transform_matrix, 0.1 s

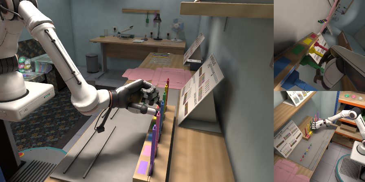R 840 -68 954, 99 -1 -16, 1 100 -2, 2, tips 25 49 155, 26 81 157, 9 64 89, -14 61 79, -31 59 72. Base. Camera 864 -710 1315, -19 89 -42, 98 22 3
matrix: -0.165 0.008 0.986 0.840 -0.022 1.000 -0.012 -0.068 -0.986 -0.024 -0.164 0.954; gripper: 0.002; thumb: 0.025 0.049 0.155; index: 0.026 0.081 0.157; middle: 0.009 0.064 0.089; ring: -0.014 0.061 0.079; little: -0.031 0.059 0.072
base: 0.000 0.000 0.000

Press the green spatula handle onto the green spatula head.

gripper: 0.003; thumb: 0.025 0.048 0.155; index: 0.026 0.082 0.157; little: -0.030 0.059 0.073
